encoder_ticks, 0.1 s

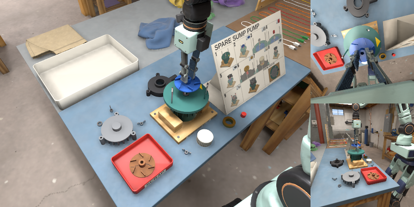R joints 9 19 2 105 -1 55 -16, 488 -62 231, 1 0 -100, 15 -99 0, 21. Torso joints 397. Base. Camera 65 292 724, 57 -30 -76, -50 -87 -3
2151,2268,2066,3243,2042,2676,1867,21,397,0,0,2048

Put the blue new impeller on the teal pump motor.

2152,2273,2067,3249,2042,2664,1863,12,398,0,0,2048
